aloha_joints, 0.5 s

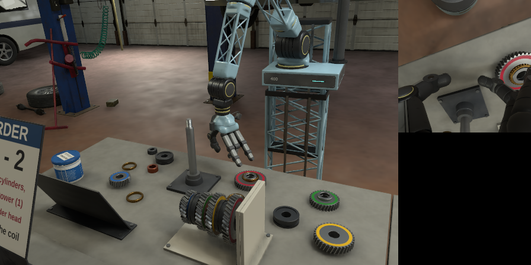R joints 12 42 -2 116 5 22 -83, 627 -138 988, 1 0 -100, 42 91 0, 54, tips 0 -40 162, 30 125 157, 0 37 164, -30 120 161. Torso joints 694. Base. Camera 1765 372 1628, -81 -44 -40, -45 89 -7
[0.204, 0.736, -0.043, 2.021, 0.081, 0.375, -1.443, 0.35, 0.000, -0.040, 0.162, 0.030, 0.125, 0.157, 0.000, 0.037, 0.164, -0.030, 0.120, 0.161, 0.694, 0.000, 0.000, 0.000]

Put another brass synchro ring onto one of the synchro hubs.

[0.338, 0.738, -0.139, 2.029, 0.230, 0.387, -1.348, 0.35, 0.000, -0.039, 0.162, 0.030, 0.124, 0.157, 0.000, 0.037, 0.165, -0.030, 0.124, 0.157, 0.694, 0.000, 0.000, 0.000]
